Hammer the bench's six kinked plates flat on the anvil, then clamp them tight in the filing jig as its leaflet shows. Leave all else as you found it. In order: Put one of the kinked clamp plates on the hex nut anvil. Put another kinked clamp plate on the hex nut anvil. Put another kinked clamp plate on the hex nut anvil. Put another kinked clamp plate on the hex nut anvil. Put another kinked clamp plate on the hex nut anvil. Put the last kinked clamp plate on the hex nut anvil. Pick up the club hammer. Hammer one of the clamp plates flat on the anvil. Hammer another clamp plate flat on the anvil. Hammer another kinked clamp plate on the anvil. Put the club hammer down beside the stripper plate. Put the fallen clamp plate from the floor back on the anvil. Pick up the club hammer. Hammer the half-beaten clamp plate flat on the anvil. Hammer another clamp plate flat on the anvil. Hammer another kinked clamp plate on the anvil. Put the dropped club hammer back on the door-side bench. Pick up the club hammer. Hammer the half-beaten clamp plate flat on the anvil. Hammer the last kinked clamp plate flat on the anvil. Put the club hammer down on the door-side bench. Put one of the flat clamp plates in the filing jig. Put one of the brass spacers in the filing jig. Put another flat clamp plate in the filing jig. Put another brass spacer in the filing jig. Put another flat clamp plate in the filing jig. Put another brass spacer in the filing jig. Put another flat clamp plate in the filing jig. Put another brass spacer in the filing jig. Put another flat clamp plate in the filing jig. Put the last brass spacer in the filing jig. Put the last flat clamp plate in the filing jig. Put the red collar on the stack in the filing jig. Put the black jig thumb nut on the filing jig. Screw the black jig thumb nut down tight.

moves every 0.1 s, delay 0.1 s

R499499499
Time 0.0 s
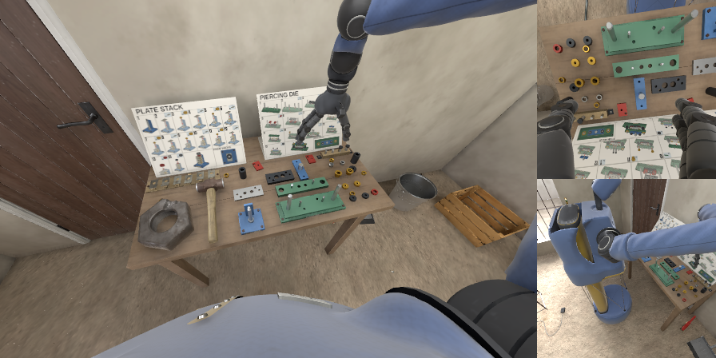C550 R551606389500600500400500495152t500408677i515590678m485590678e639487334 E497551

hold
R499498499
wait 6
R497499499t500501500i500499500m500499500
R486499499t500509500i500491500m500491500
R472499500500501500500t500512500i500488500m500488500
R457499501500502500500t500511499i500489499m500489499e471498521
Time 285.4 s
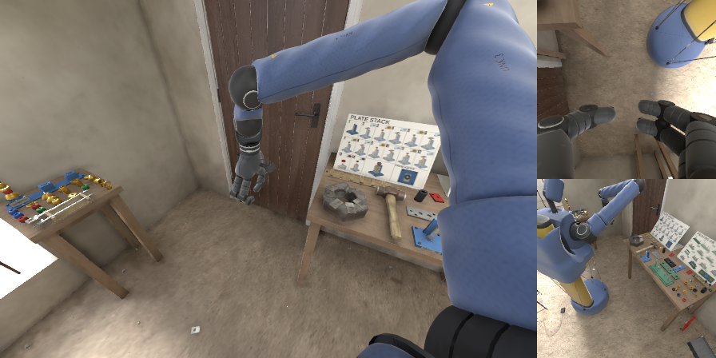C538 R486609368499600499448498414031t500472659i515526660m485526660e585490369 E486538

B500500585
B500500582
B500500580
B500500577
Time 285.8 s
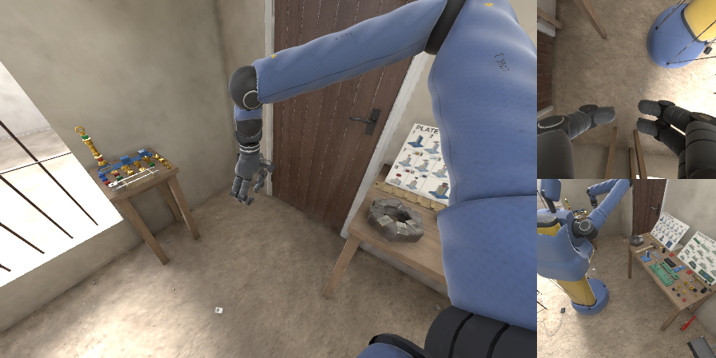C538 R486609368499600499448498414031t500473659i515526660m485526660e585490369 E486538

B500500572
B500500567
B500500561
B500500555
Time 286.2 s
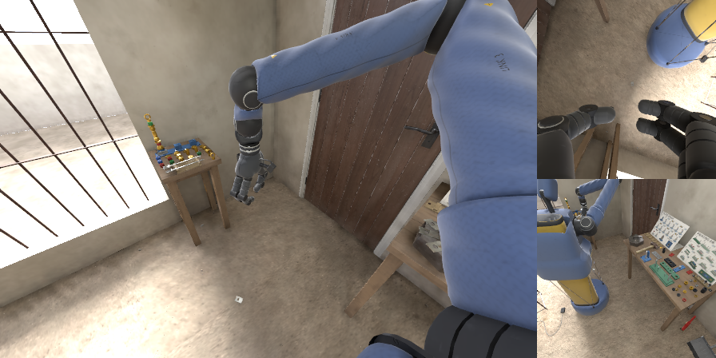C538 R486609368499600499448498414031t500473659i515526660m485526660e587490368 E486538

B500500548
B500500541
B500500533
B500500526
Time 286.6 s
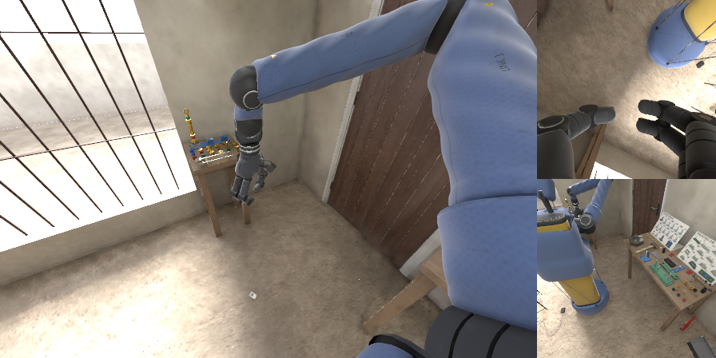C538 R486609368499600499448498414031t500473659i515526660m485526660e588490368 E486538

B500500518
B500500509
hold
hold
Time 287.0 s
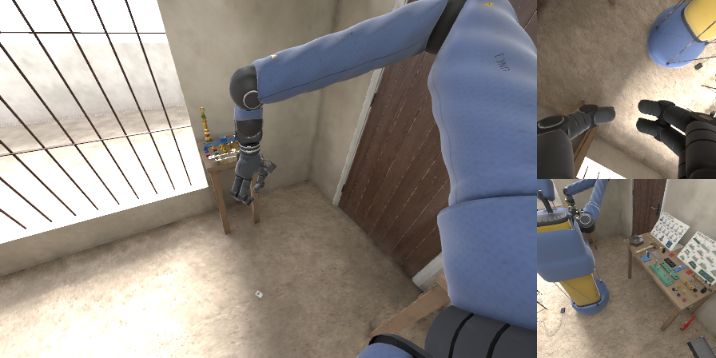C538 R486609368499600499448498414031t500473659i515526660m485526660e590490367 E486538

hold
R499500499
R499502499e501505501
R499505499e501509500
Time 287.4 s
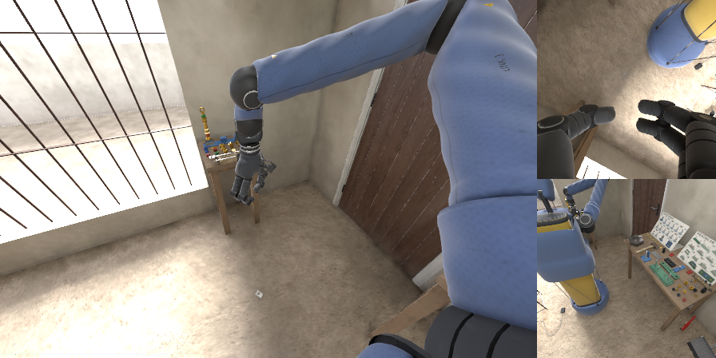C538 R486610368499600499448498414031t500473659i515526660m485526660e590490367 E486538

R499509499e501513500
R499512499e502516500
R500515499e502518501
R500519498e501521501
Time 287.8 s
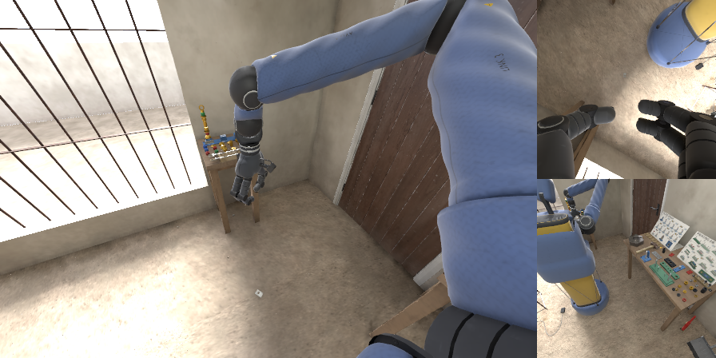C538 R486610368499600499448498414031t500473659i515526660m485526660e590490367 E486538

R499522499e501524502
R499525499e500527503
R499521499e501524502
R499517498e502521500
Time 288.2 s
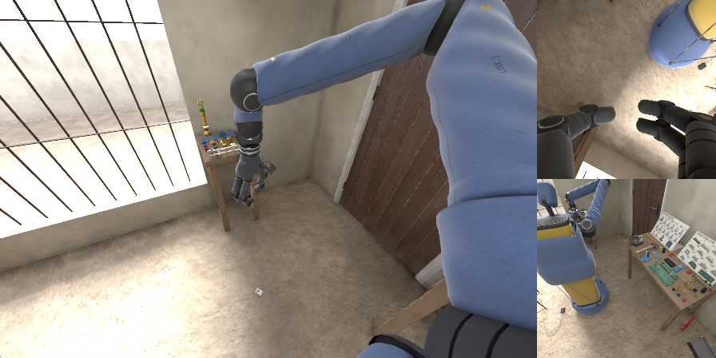C538 R486612368499600499448498414031t500473659i515526660m485526660e590491368 E486538

R499518498e502522500
R500520499e502523500
R500520499e501523501
R499518499e501522501
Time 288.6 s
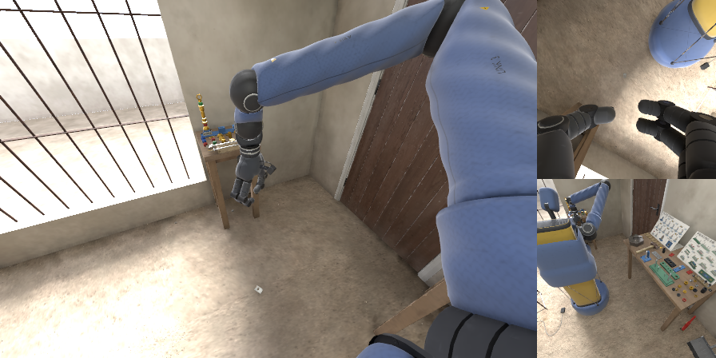C538 R486611368499600499448498414031t500473659i515526660m485526660e590492368 E486538

R499517499e501521500
R499519499e501523500
R500521499e502524501
R500520499e501523501
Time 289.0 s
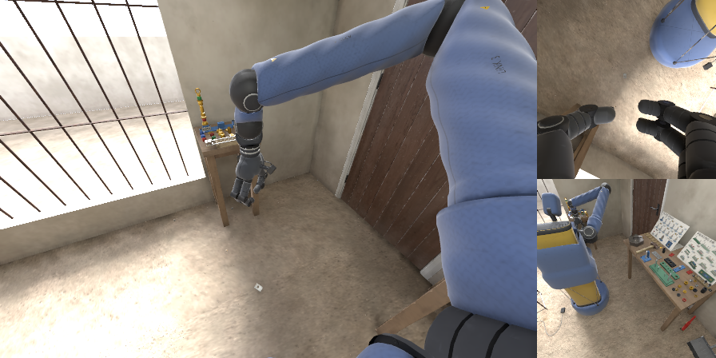C538 R486611368499600499448498414031t500473659i515526660m485526660e590491368 E486538

R499519499e501522501
R499518499e501522500
R499519499e501523500
R500521499e501524501
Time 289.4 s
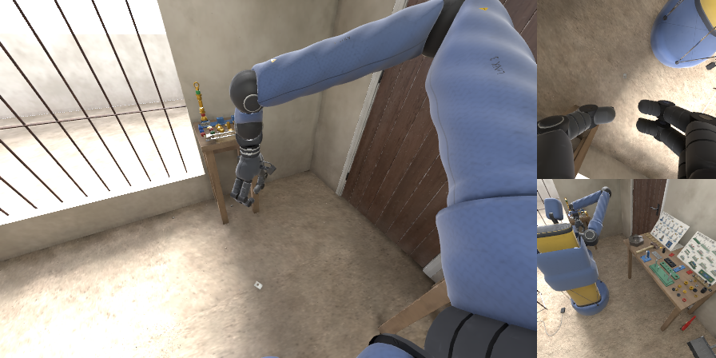C538 R486611368499600499448498414031t500473659i515526660m485526660e590491368 E486538

R500519499e501522501
R499516499e502520500
R499518499e501522500
R499521499e501524501
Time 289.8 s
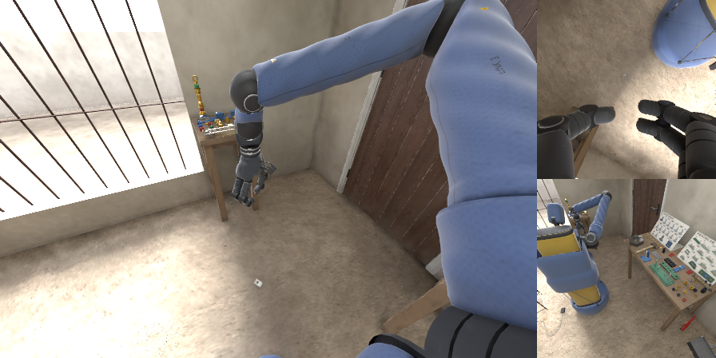C538 R486611368499600499448498414031t500473659i515526660m485526660e590492368 E486538

R500521499e501524501
R500519499e501523500
R500520499e501523501
R499519499e501522501
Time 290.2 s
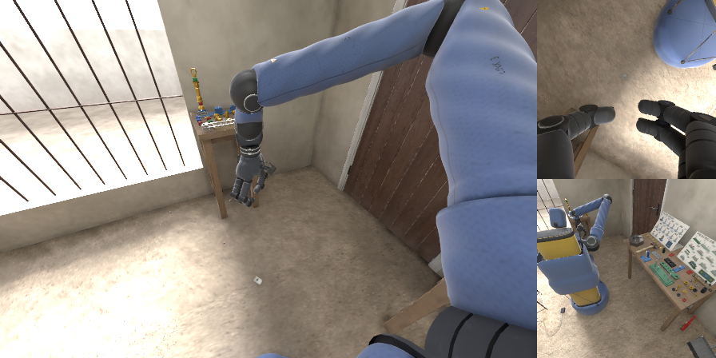C538 R486611368499600499448498414031t500473659i515526660m485526660e590492368 E486538

R499518499e501522501
R499518499e501522500
R500520499e501523500
R500520499e501523500
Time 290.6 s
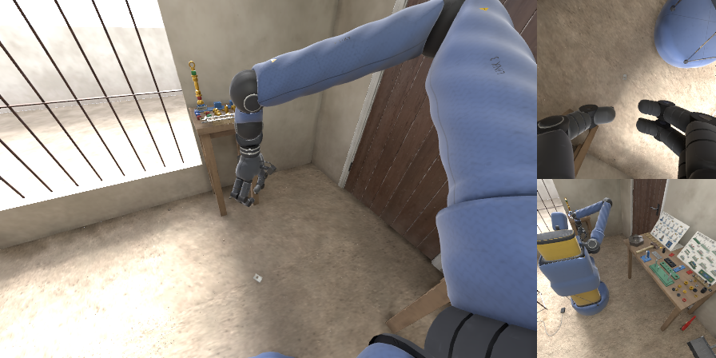C538 R486611368499600499448498414031t500473659i515526660m485526660e590492368 E486538

R500520499e501523501
R499518499e501522501
R499519499e501523501
R499519499e501523500
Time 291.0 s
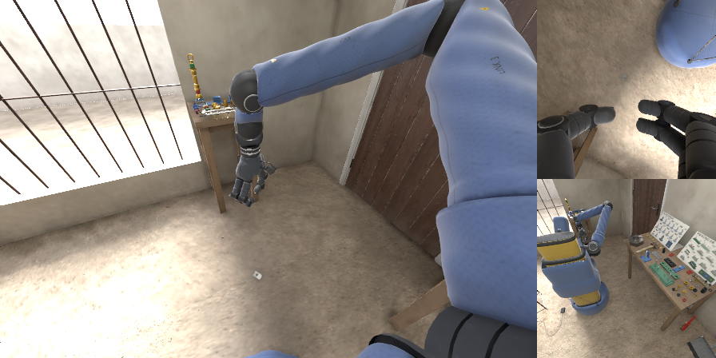C538 R486611368499600499448498414031t500473659i515526660m485526660e590492368 E486538

R500520499e501524500
R500521499e501524501
R500519499e501522501
R499518499e501521501
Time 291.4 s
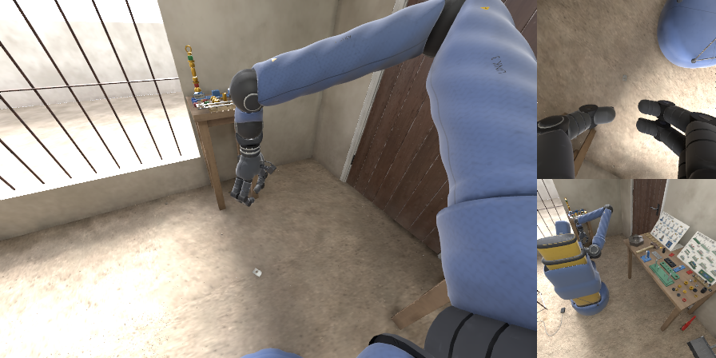C538 R486611368499600499448498414031t500473659i515526660m485526660e590492368 E486538

R499518499e501521500
R500519500e501522500
R500519500e501523501
R500518499e501522501
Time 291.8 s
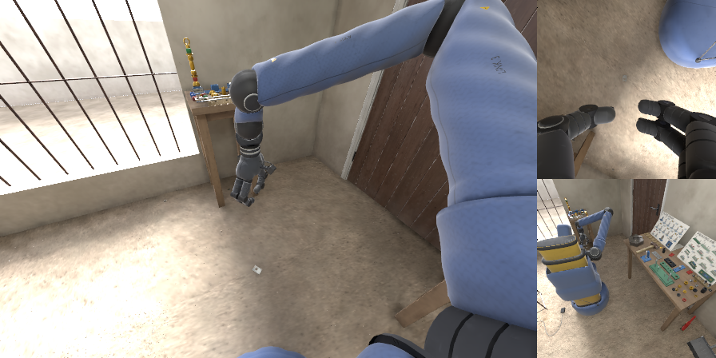C538 R486611369499600499448498414031t500473659i515526660m485526660e590492368 E486538

R499516499e501520500
R499513499e501518498
R499509499e501514498
R500505499e501510500
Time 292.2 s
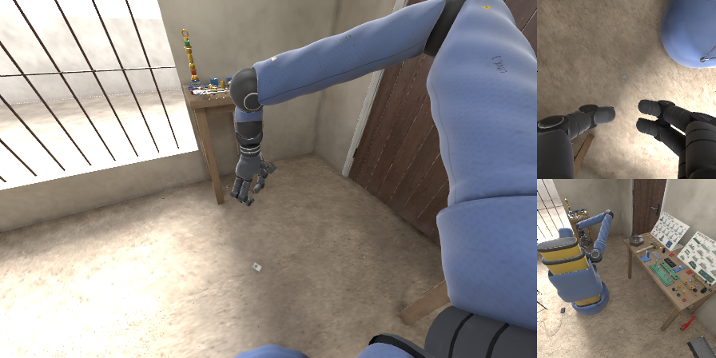C538 R486609368499600499448498414031t500473659i515526660m485526660e590490367 E486538

R500502500e501505501
Re501503501
hold
hold
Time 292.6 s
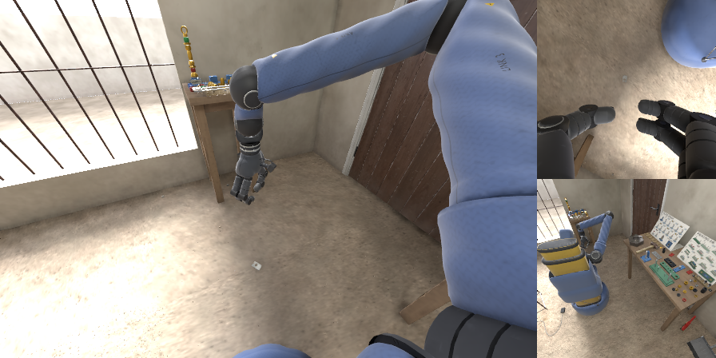C538 R486609369499600499448498414031t500473659i515526660m485526660e590490367 E486538

R499515499
R499532499
R500548499
R500554500e491533517
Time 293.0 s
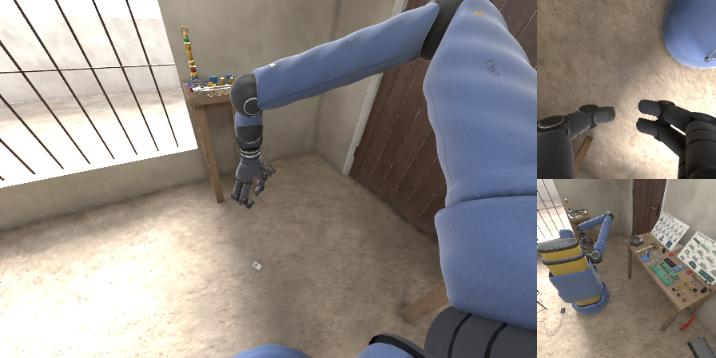C538 R486618369499600498448498414031t500473659i515526660m485526660e588497371 E486538

R500558499e489535517
R499558499e489538517
R500558499e490541516
R500559500e490542515
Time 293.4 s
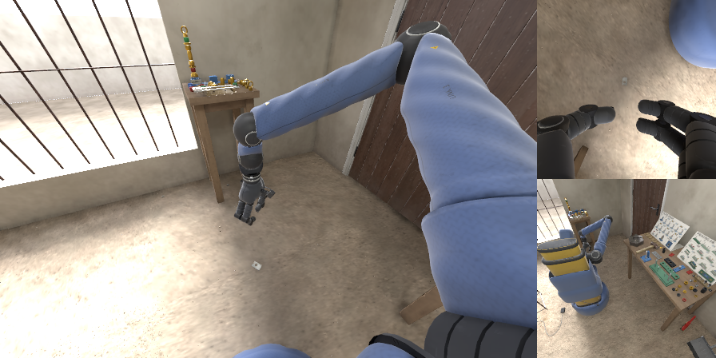C538 R486646368499600498448498414031t500473659i515526660m485526660e583512378 E486538

R500558500e489542513
R500559499
R500559499
R500558500501500500500e489544509
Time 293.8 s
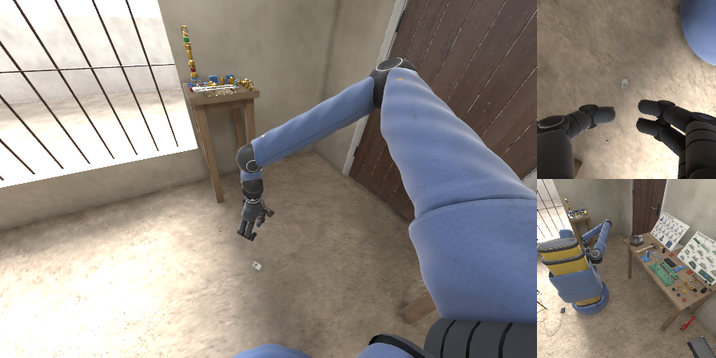C538 R486668368499600498448498414031t500473659i515526660m485526660e578529384 E486538

R499559500e487544508
R500558500e489544506
R500558499e490543505
R500559500e491545504
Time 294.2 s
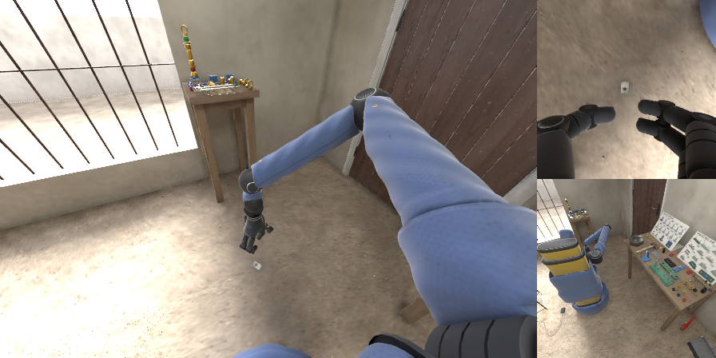C538 R486692368500600498448498414031t500473659i515526660m485526660e572546387 E486538

R500555501e493542502
R500553500e494543500
R499545500e504549497
R500536500e508546495
